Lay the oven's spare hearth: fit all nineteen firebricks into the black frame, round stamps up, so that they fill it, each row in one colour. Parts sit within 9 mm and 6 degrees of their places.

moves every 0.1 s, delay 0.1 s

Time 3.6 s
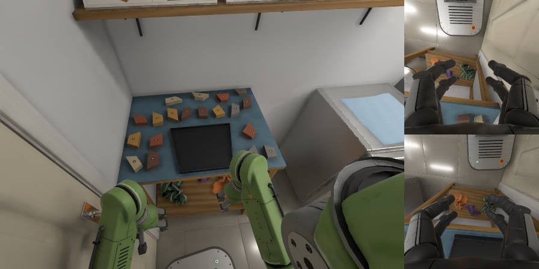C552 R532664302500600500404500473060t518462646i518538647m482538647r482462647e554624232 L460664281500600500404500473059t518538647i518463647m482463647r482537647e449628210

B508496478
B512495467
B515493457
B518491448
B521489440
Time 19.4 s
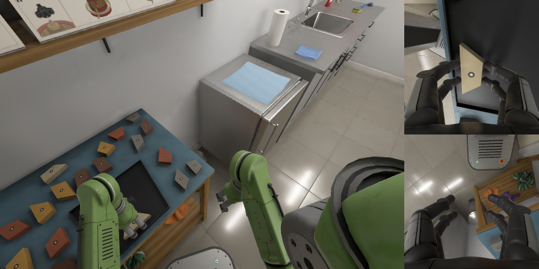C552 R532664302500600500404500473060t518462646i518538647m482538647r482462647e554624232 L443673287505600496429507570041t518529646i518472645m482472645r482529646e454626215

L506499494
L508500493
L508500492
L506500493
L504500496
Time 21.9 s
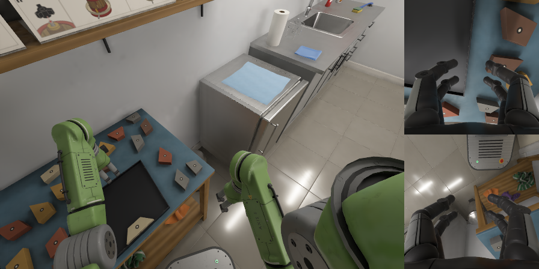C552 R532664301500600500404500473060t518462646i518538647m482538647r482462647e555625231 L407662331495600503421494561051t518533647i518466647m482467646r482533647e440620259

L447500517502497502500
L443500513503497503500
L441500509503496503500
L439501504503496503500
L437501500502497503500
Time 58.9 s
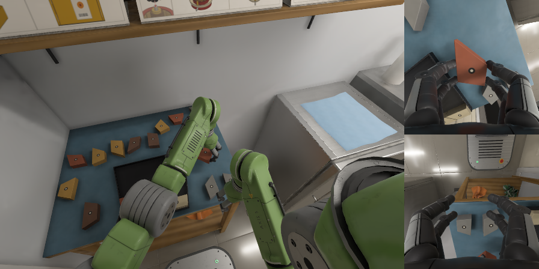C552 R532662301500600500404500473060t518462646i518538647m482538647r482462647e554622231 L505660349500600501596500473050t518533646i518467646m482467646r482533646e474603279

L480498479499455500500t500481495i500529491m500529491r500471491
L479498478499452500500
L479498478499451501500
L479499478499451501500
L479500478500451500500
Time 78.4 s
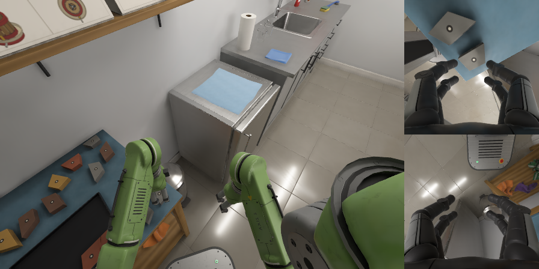C552 R532666301500600500404500473060t518462646i518538647m482538647r482462647e554625232 L464665312500600499473501596052t518534646i518466647m482466647r482534647e452622238

B501497477
B501499489
hold
hold
hold
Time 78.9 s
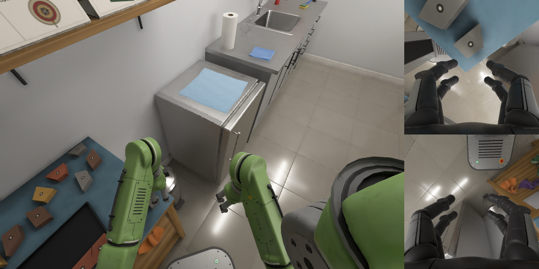C552 R532666301500600500404500473060t518462646i518538647m482538647r482462647e554625231 L464665313500600500473500596052t518534646i518466647m482466647r482534647e453622239

hold
hold
L497499500t500502500i500498500m500498500r500502500
L492499501500499500500t500507500i500493500m500493500r500507500
L479499503500496500500
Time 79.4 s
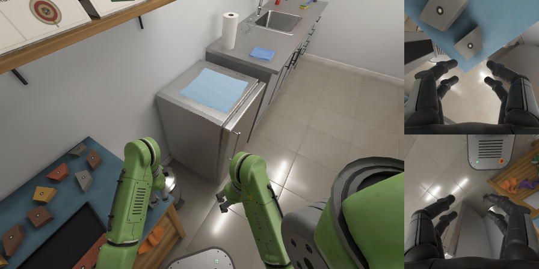C552 R532666301500600500404500473060t518462646i518538647m482538647r482462647e554625231 L463665313500600500473500596054t518535646i518465647m482465647r482535647e453622239

L465498506500494500500t500504500
L452498509500492500500
L444498511500491500500
L440498512500490501500
L438498512501489501500
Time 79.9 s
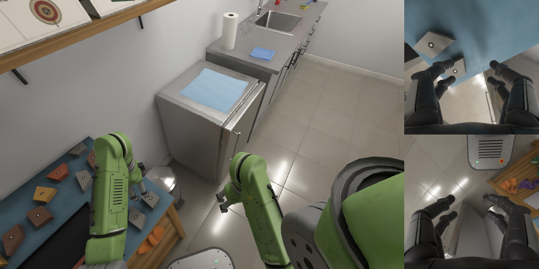C552 R532666302500600500404500473060t518462646i518538647m482538647r482462647e554625231 L440664318501600499460501592065t518541646i518460647m482459647r482541647e450620243

L438498512501489501500
L438498511500490501500
L438498512500490502500
L439499512501490502500
L439500512501490501500
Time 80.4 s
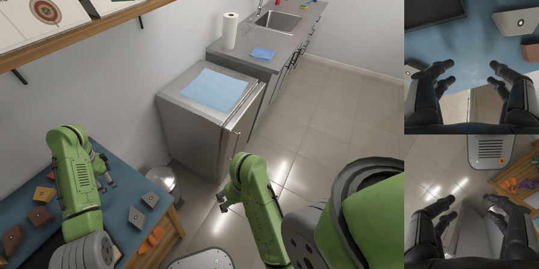C552 R532666301500600500404500473060t518462646i518538647m482538647r482462647e555625231 L407663324501600499443501582065t518541646i518460647m482459647r482541647e440618255

L439500511501489501500
L439500511501489501500
L438500512500490502500
L439500512501490502500
L441500512501490502500
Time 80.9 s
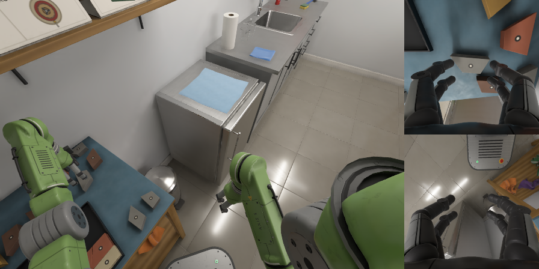C552 R532666301500600500404500473060t518462646i518538647m482538647r482462647e555625231 L374664331501600499429502570065t518541646i518460647m482459647r482541647e422612269

L446501510501490501500
L455500509501492501500
L471500506502495502500
L484499504502497502500
L495499502
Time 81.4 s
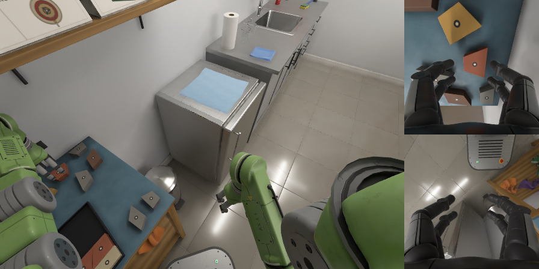C552 R532666301500600500404500473060t518462646i518538647m482538647r482462647e555625231 L351665335501600499419501559065t518541646i518460647m482459647r482541647e405601279

hold
hold
hold
hold
hold
hold
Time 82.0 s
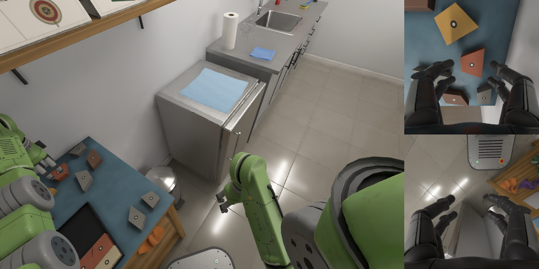C552 R532666301500600500404500473060t518462646i518538647m482538647r482462647e555625231 L350665336500600500419500559065t518541646i518460647m482459647r482541647e403601280

L502498500
hold
hold
hold
L502503499
L502509499
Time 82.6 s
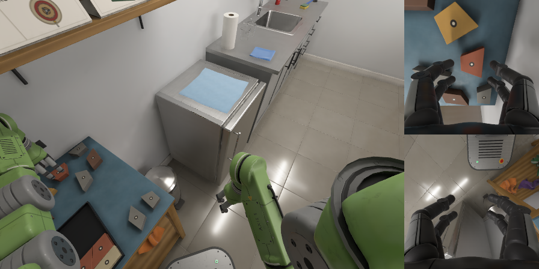C552 R532666301500600500404500473060t518462646i518538647m482538647r482462647e555625231 L350665336500600500419500559065t518541646i518460647m482459647r482541647e403601280

L501519500
L501526500499499500500t500497500i500503500m500503500r500497500
L502522499t500491500i500508500m500508500r500492500
L501513499t500497500i500504500m500504500r500496500
L501505499t500488498i500518497m500518497r500482497
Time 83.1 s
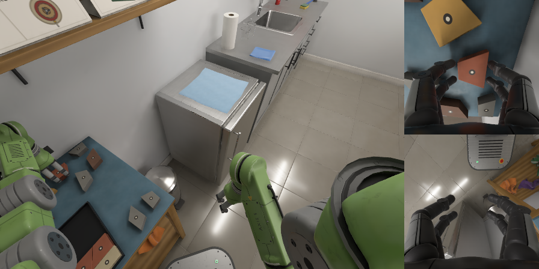C552 R532666301500600500404500473060t518462646i518538647m482538647r482462647e555625231 L350675336500600499419501558056t518536647i518464647m482464647r482537647e403603281

Lt500478494i500532490m500532490r500468490
Lt500470490i500542483m500541483r500458483
Lt500472491i500539485m500539485r500461485
Lt500474492i500536487m500536487r500463487
Lt500476493i500534488m500534488r500465488
Lt500477494i500533489m500533489r500467489
Li500532489m500532489r500468489
Lt500478494i500531490m500531490r500469490
hold
Lt500479494i500530490m500530490
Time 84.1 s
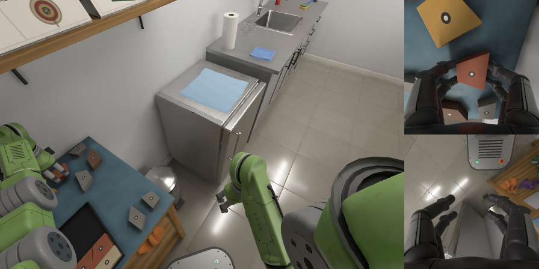C552 R532666301500600500404500473060t518462646i518538647m482538647r482462647e555625231 L350676336500600499419501558050t518533646i518468646m482467646r482533646e403603281

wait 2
L502493499
L502487499
L501478499
L502471499
L505473499500501500500
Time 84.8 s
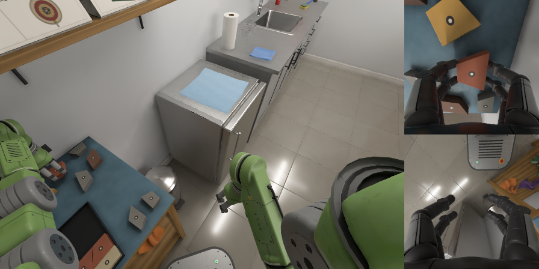C552 R532666301500600500404500473060t518462646i518538647m482538647r482462647e555625231 L350670336500600499419500558050t518533646i518468646m482467646r482533646e403603280

L511483498500502500500
L524491497500504500500
L538495496500505500500
L551496493500507500500
L560496490499509500500
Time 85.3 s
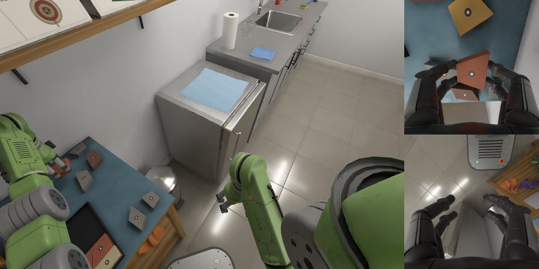C552 R532666301500600500404500473060t518462646i518538647m482538647r482462647e555625231 L362664335499600500422499563050t518533646i518468646m482467646r482533646e411606277

L563497487499510500500
L562498485499511499500
L560499481499511499500
L559500479499510499500
L557501476499510499500
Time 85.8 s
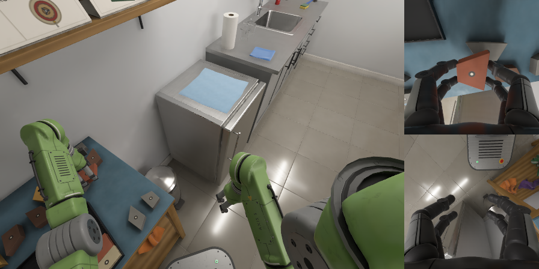C552 R532666301500600500404500473060t518462646i518538647m482538647r482462647e555625231 L394662327498600501436498577050t518533646i518468646m482467646r482533646e431617263

L555501473499510499500
L554501470499510499500
Re500501500 L551502468499510498500e524498461
L544503469499509499500
L536502473499508499500
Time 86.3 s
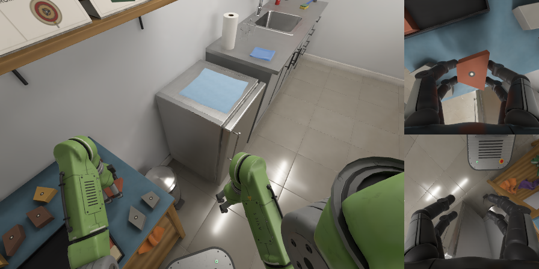C552 R532667302500600500404500473060t518462646i518538647m482538647r482462647e554626232 L424664311499600501452499588050t518533646i518468646m482467646r482533646e448621239

L524502481499505499500
L513502489499503499500
L506501495
hold
hold
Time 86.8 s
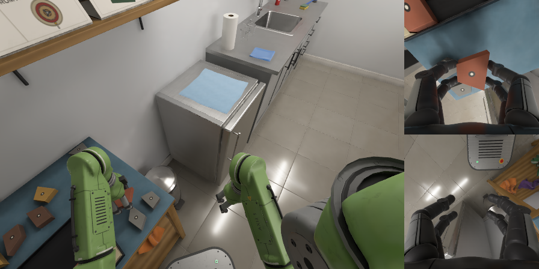C552 R532667302500600500404500473060t518462646i518538647m482538647r482462647e555626231 L431665305499600500457499590050t518533646i518468646m482467646r482533646e451621233

hold
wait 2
L500500500
L500501500
hold
hold
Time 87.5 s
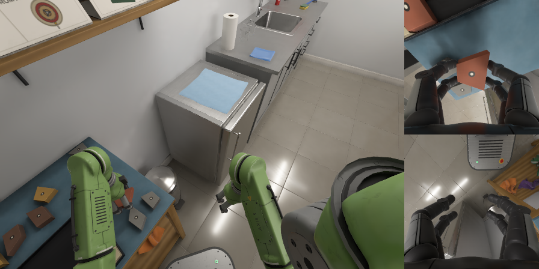C552 R532667301500600500404500473060t518462646i518538647m482538647r482462647e555626231 L431665305500600500457500590050t518533646i518468646m482467646r482533646e451621233

L500499499
hold
B500501503
B499502513
B498504528
B497506542
B496508554
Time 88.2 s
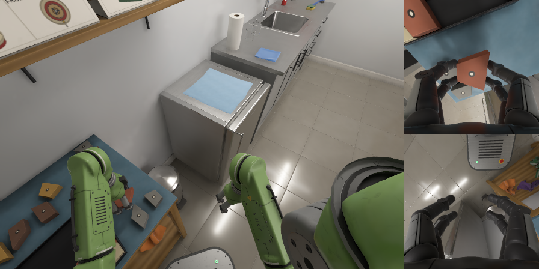C552 R532667301500600500404500473060t518462646i518538647m482538647r482462647e554626231 L430665305499600500457500590050t518533646i518468646m482467646r482533646e450621233

B495510564
B494511570
B494511573
B494511573
B494510569
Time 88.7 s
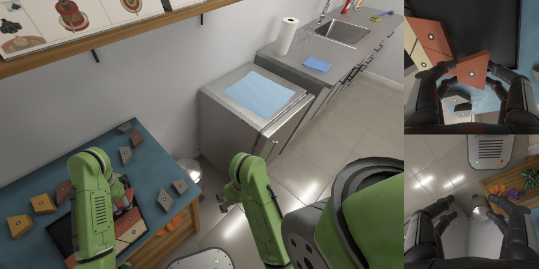C552 R532667301500600500404500473060t518462646i518538647m482538647r482462647e555626231 L431665305500600500457500590050t518533646i518468646m482467646r482533646e451621233

B495509563
B496508554
B497507542
B498504527
B499502513
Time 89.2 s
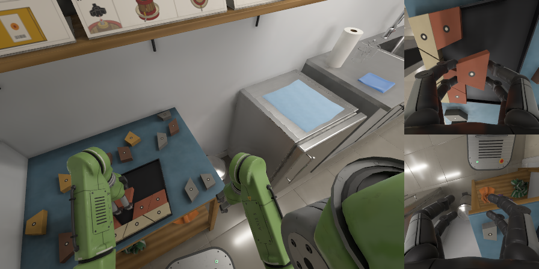C552 R532667302500600500404500473060t518462646i518538647m482538647r482462647e555626232 L431665305500600500457500590050t518533646i518468646m482467646r482533646e451621233

hold
hold
hold
hold
hold
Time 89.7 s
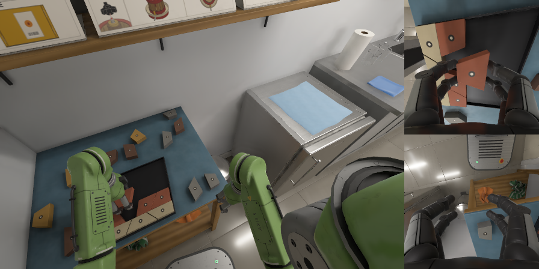C552 R532667301500600500404500473060t518462646i518538647m482538647r482462647e554626231 L430665305500600500457500590050t518533646i518468646m482467646r482533646e450621233

L500503498
L501508498500499500500
L501517498
L500524499t500484496i500523494m500523494r500477494
L500521499t500495499i500508499m500508499r500492499
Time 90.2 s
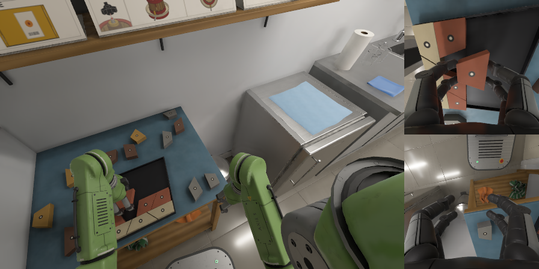C552 R532667302500600500404500473060t518462646i518538647m482538647r482462647e555626231 L431669305500600500456500590050t518533646i518468646m482467646r482533646e451623233

L500512499t500501500i500499500m500499500r500501500
L500505499t500501500i500499500m500499500r500501500
Lt500501500i500499500m500499500r500501500
L500499499499500499500t500502500i500498500m500498500r500502500
L500498500496500498500t500503500i500497500m500497500r500503500
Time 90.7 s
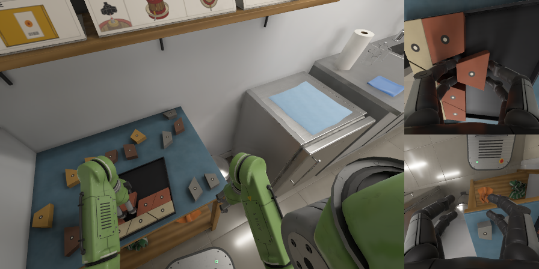C552 R532667301500600500404500473060t518462646i518538647m482538647r482462647e555626231 L431676305500600500456500590054t518536646i518465646m482465646r482535646e451627232

L500496501490500495500t500503500
L499494502486500493500t500501500i500497500m500498500
L500494499489501494500
L503496494494501496500m500499500r500501500
L508498485
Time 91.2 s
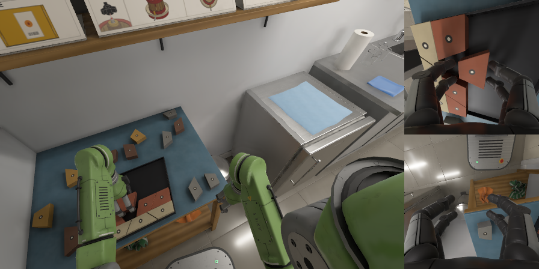C552 R532667301500600500404500473060t518462646i518538647m482538647r482462647e555626231 L431674304508598483457518588061t518539646i518462646m482462646r482538646e448620241

L511499479499500500500
L511499479
L509500483
L505500491
L501500497
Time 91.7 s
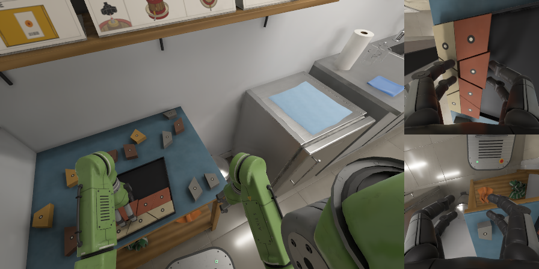C552 R532667302500600500404500473060t518462646i518538647m482538647r482462647e554626232 L435673296509598481458521588061t518539646i518461646m482462646r482539646e450620234

L500501499
hold
Lr500499500
hold
L500498499r500498500
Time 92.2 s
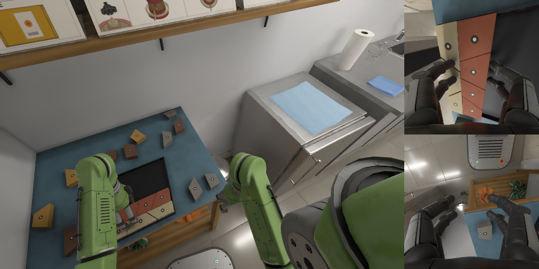C552 R532667301500600500404500473060t518462646i518538647m482538647r482462647e555626231 L436674295509598481458521588062t518539646i518461646m482462646r482540646e451620233

L500495501t500499501
L499490502501500501500
L500482501506500503500
L501478501510501505500r500500501
L503484507512506506500t500501499r500501500
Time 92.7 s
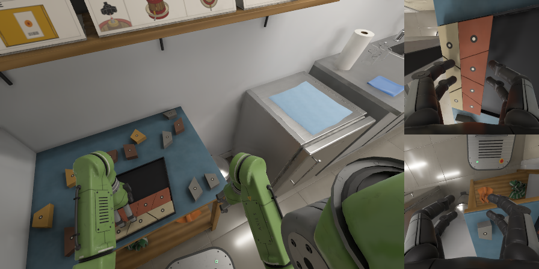C552 R532667301500600500404500473060t518462646i518538647m482538647r482462647e555626231 L435669296507599485457517589061t518538647i518461646m482462646r482538646e451618232

L506492517511512506500t500497499i500503500m500503500r500497500
L510496533507520505500t500496499i500504500m500504500r500495499
L513497548502527504500t500487498i500518497m500518497r500482497
L516498557500532505500t500498500i500503500m500503500r500497500
L517498560501535505500t500491499i500513498m500512498r500488498
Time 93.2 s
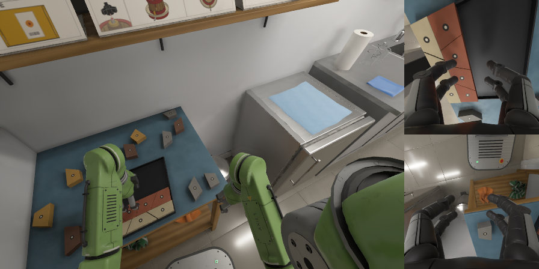C552 R532667302500600500404500473060t518462646i518538647m482538647r482462647e554626232 L439665310496600499484500599049t518533646i518467646m482468646r482532646e451620237

L517498560501536504500t500504501i500494501m500494501r500506501
L517497560502536504500m500494501
L517498559504536504500
L517499559504536503500
L516500559505536503500
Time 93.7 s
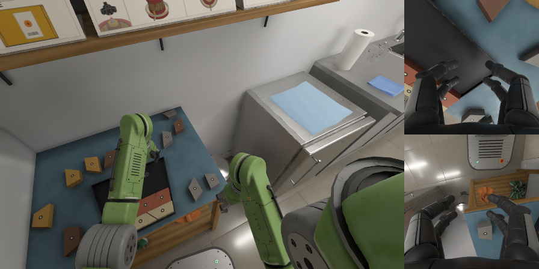C552 R532667301500600500404500473060t518462646i518538647m482538647r482462647e554626231 L449664345488599506553501585050t518533646i518467646m482467646r482533646e453614268

L516500560506537503500
L516501558506536502500
L515501555506534502500
L512501546505528501500
L508501535505522500500
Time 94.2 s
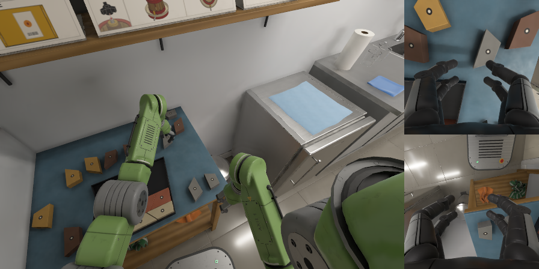C552 R532667301500600500404500473060t518462646i518538647m482538647r482462647e555626231 L457665373491598518591501541051t518533646i518466646m482466646r482533646e456608285

L504500520504513500500
L501500508503506500500
hold
hold
hold
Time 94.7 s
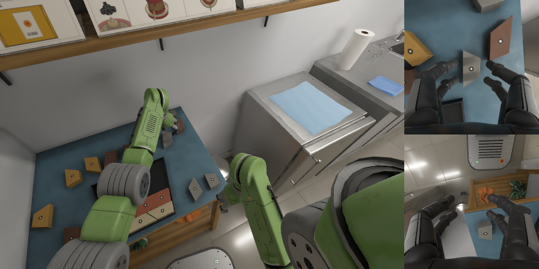C552 R532667301500600500404500473060t518462646i518538647m482538647r482462647e555626231 L460666384495597524598500520051t518533646i518466646m482466646r482533646e457604292

hold
hold
hold
L499498499500501500500
L499498498
hold
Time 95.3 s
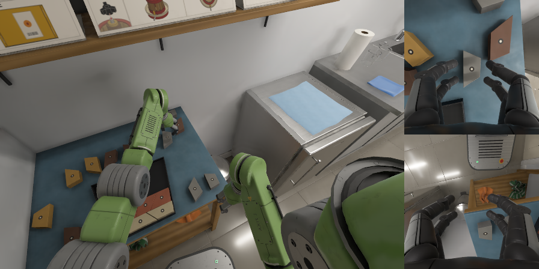C552 R532667301500600500404500473060t518462646i518538647m482538647r482462647e554626231 L460665384495597524598500520051t518533646i518466646m482466646r482533646e457604292

hold
L499499499
hold
L499502499
L500506499500499500500
L500515500
L500526500
